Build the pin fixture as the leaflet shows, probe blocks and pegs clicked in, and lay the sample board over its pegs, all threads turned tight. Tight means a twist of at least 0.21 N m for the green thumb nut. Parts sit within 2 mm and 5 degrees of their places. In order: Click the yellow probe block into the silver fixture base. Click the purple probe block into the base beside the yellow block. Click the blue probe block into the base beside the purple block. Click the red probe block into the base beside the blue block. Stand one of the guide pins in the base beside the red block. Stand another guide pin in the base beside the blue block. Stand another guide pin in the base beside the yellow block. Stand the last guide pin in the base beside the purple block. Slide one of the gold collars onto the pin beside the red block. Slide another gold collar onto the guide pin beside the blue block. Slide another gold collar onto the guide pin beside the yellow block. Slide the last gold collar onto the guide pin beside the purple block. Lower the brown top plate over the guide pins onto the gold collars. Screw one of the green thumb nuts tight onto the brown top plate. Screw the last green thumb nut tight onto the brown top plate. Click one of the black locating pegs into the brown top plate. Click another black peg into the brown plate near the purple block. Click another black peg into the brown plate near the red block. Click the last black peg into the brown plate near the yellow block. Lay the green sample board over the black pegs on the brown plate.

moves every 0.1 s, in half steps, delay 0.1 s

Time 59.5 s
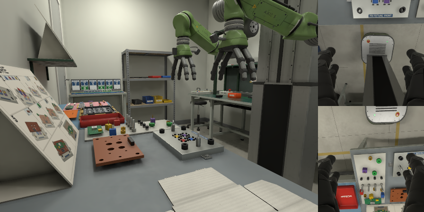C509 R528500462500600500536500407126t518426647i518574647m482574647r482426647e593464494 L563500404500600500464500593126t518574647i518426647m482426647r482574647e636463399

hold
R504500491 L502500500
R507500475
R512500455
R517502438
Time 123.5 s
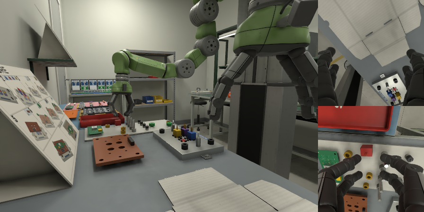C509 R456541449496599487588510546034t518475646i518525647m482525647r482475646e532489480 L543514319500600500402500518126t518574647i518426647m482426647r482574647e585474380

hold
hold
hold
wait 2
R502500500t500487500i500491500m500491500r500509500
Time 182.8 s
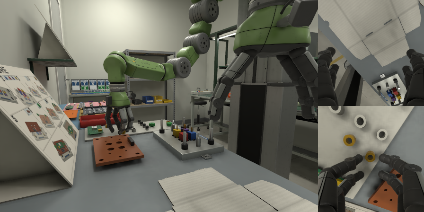C509 R461551416500600501581500441029t519478646i518523647m482522647r482478646e523489462 L543514319500600500402500518126t518574647i518426647m482426647r482574647e585474379

hold
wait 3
Rt500504500i500495500m500495500r500504500
hold
Rt500504500i500495500m500495500r500505500
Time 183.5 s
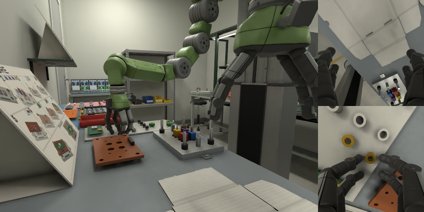C509 R461552416500600500581500441027t519479646i518522647m482521647r482478646e523489462 L543514319500600500402500518126t518574647i518426647m482426647r482574647e585474379

Rt500504500i500495500m500496500r500504500
Rt499500500i500499500m500499500r500501500
Rt500505498i500491497m500491497r500508497
Rt500512495i500481492m500482492r500518493
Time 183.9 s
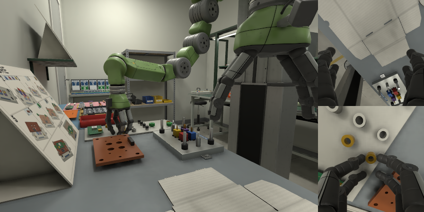C509 R461552416500600500581500441019t518483646i518518647m482516647r482483646e523489462 L543514319500600500402500518126t518574647i518426647m482426647r482574647e585474379

Rt500519492i500472487m500474487r500526488
Rt500519492i500473487m500479489r500521490
Rt500519491
R504490499m500483491
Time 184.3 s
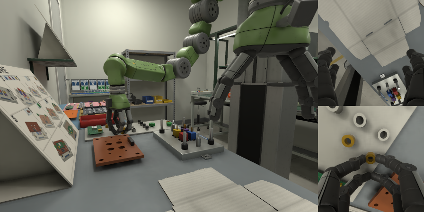C509 R461552416500600500581500441012t518485646i518514645m482505642r482494642e523489462 L543514319500600500402500518126t518574647i518426647m482426647r482574647e585474379

R509474496t500517492i500475488m500484492r500516492
R522462484t500517493i500476489m500485493r500515493
R542458466t500516493i500477489m500486493r500514493
R564462451i500478490m500487493r500513493
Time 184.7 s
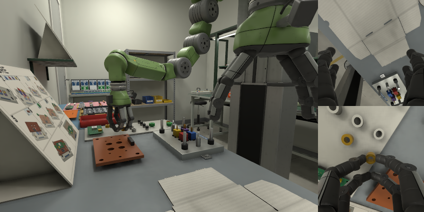C509 R463548415500600500581500441012t518486646i518514646m482505642r482494643e524489462 L543514319500600500402500518126t518574647i518426647m482426647r482574647e585474379

R577466439t500514494i500480491m500489494r500511494
R582472435500500500500t500513495i500482493m500491496r500509496
R583474433t500512495i500483493m500492496r500508496
R583474433t500511495
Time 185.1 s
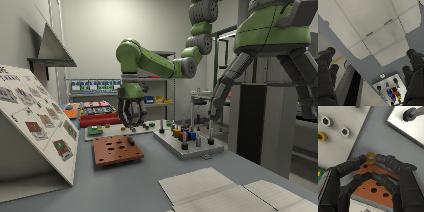C509 R477541403499600500581501441013t518486646i518514646m482505643r482494643e530489458 L543514319500600500402500518126t518574647i518426647m482426647r482574647e585474379

R583472433t500510496i500485494m500494497r500506497
R583472433i500486495m500495498r500505498
R584474435t500509497
R584474435m500496498
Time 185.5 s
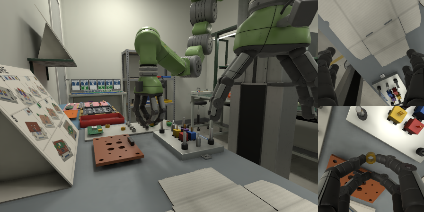C509 R494536388499600501581501441013t518485646i518515646m482505643r482493643e535488452 L543514319500600500402500518126t518574647i518426647m482426647r482574647e585474379

R584474435i500487495r500504498
R577482439t500508497i500489496m500497499r500503499
R565496449t500507498i500491497m500499500r500501500
R544510467t500506498i500492497m500499500
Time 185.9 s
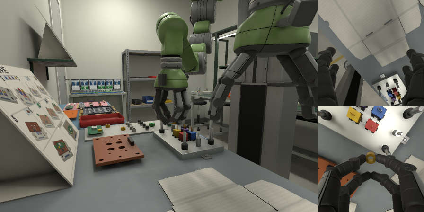C509 R511531375499600501581501441014t518485646i518515646m482505643r482493643e540485444 L543514319500600500402500518126t518574647i518426647m482426647r482574647e585474380

R524522485t500505498i500493497m500501500r500499500
R509520496t500504498i500495498m500502500r500498500
R502510502t500503499i500496499m500504501r500497501
Ri500495499m500502501r500498501
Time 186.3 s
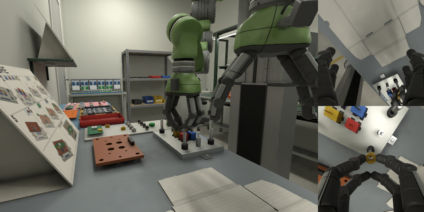C509 R517535370500600501581501441014t518485646i518515646m482507644r482491644e542485441 L543514319500600500402500518126t518574647i518426647m482426647r482574647e585474380

Rt500507498i500490497m500497499r500503499
Rt500509496i500487495m500493497r500507497
Ri500488496m500494498r500506498
Rt500507497i500490496m500497499r500502499
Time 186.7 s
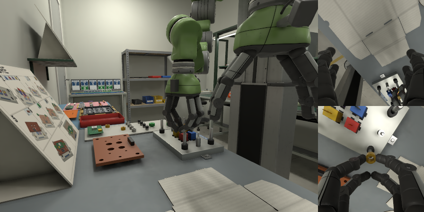C509 R517535370500600500581500441014t518486646i518515647m482506643r482493643e542485442 L543514319500600500402500518126t518574647i518426647m482426647r482574647e585474380

Rt500506498i500491497m500499500r500501500
hold
R500500502t500505498i500492497m500500501r500500501
Ri500493498m500501501
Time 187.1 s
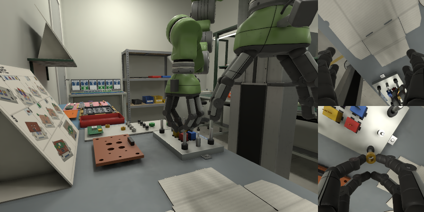C509 R517535370500600500581500441014t518485646i518515647m482506644r482492644e542485442 L543514319500600500402500518126t518574647i518426647m482426647r482574647e585474380

R500502502t500504499m500502501r500499501
R500506502i500495498r500498500
R499508504t500503500i500496499m500503501r500497501
R501508504t500503499m500503501r500497501
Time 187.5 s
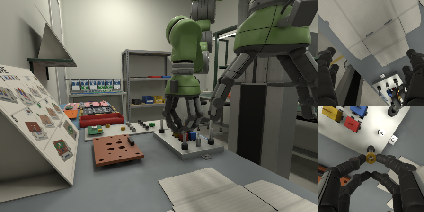C509 R517536370500600500581500441015t518485647i518516647m482508645r482491645e542485442 L543514319500600500402500518126t518574647i518426647m482426647r482574647e585474380

R502506502t500502499i500497499m500503501r500497501
R502504502
Rr500498500
Ri500497499m500501500
